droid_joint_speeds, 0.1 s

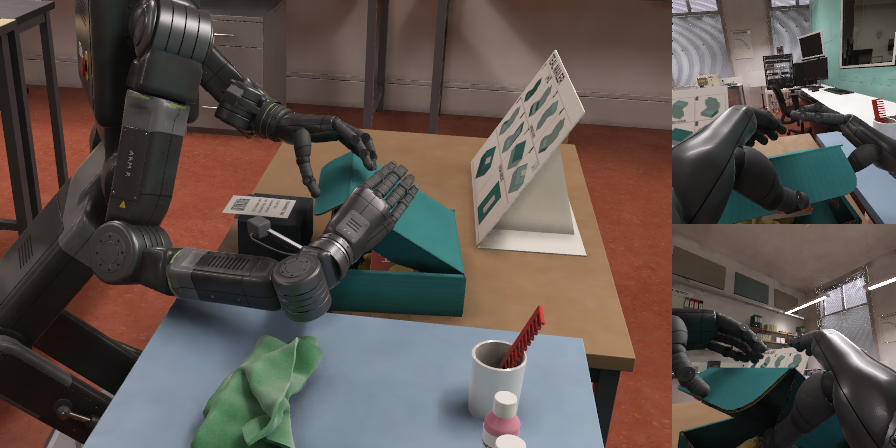R joints -17 13 56 102 128 -83 -50, 273 -392 930, 54 79 -27, 57 -11 81, 96, tips 14 -31 110, 21 115 120, 4 117 119, -13 117 115, -28 114 95. L joints 44 -15 -91 105 -21 -69 95, 251 -333 955, 18 -73 -66, -82 26 -51, 79, tips 15 0 124, 21 -94 126, 4 -94 125, -13 -95 122, -27 -94 107. Torso joints 283. Base. Camera -210 -1507 1468, 33 84 -43, 94 -35 3

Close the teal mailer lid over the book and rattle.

[-0.02, 0.08, 0.00, -0.03, 0.02, -0.07, 0.03, 0.00, 0.000, 0.000, 0.000, 0.000, 0.000, 0.000, 0.000, 0.000, 0.000, 0.000, 0.000, 0.000, 0.000, 0.000, 0.000, 0.00, 0.00, 0.00, 0.00, 0.00, 0.00, 0.00, 0.17, 0.000, 0.000, 0.000, 0.000, 0.000, 0.000, 0.000, 0.000, 0.000, 0.000, 0.000, 0.000, 0.000, 0.000, 0.000, 0.000, 0.000, 0.000, 0.00]
